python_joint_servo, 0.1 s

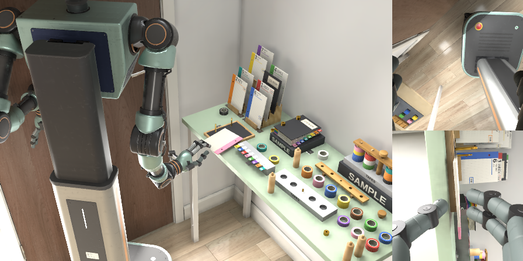R joints -31 -4 64 -141 -65 157, 266 -342 14, 80 -60 0, 0 -1 100, 20, tips 0 -20 145, 12 18 147, -12 18 147. L joints -53 1 136 0 -83 90, 138 243 64, -1 1 -100, -2 -100 -1, 126, tips 0 75 145, 12 -74 147, -12 -74 147. Torso joints 835. Base. Camera -1242 -590 1206, 80 15 -58, 17 -98 -2
right.servo_j([-0.538, -0.075, 1.115, -2.465, -1.138, 2.745])
right.gripper.move(0.020)
right.move_thumb(0.000, -0.020, 0.145)
right.move_index(0.012, 0.018, 0.147)
right.move_middle(-0.012, 0.018, 0.147)
left.servo_j([-0.929, 0.024, 2.368, 0.005, -1.446, 1.568])
left.gripper.move(0.126)
left.move_thumb(0.000, 0.075, 0.145)
left.move_index(0.012, -0.074, 0.147)
left.move_middle(-0.012, -0.074, 0.147)
torso.move(0.835)
base.move(0.000, 0.000, 0.000)

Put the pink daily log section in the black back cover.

right.servo_j([-0.509, -0.053, 1.103, -2.446, -1.127, 2.738])
right.gripper.move(0.010)
right.move_thumb(0.000, -0.015, 0.143)
right.move_index(0.012, 0.014, 0.145)
right.move_middle(-0.012, 0.014, 0.145)
